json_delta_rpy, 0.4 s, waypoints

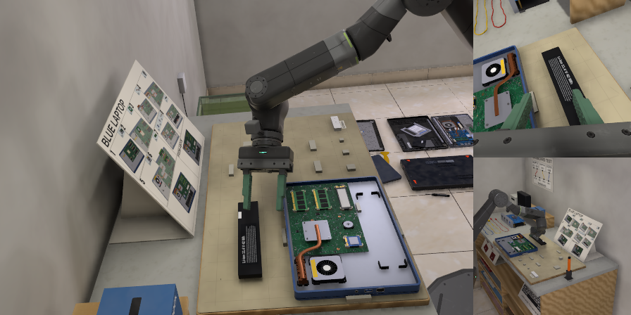R 578 446 86, -20 71 -68, 98 19 -9, 60. Base. Camera 226 1138 724, 42 -72 -55, -89 -44 -10

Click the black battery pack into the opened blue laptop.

{"arm": {"position": {"x": 25.3, "y": 29.7, "z": -12.4}, "rotation": {"roll": 3.7, "pitch": -3.9, "yaw": 15.0}}, "base": {"forward": -0.1, "left": 0.1, "turn_left": 0.0}}
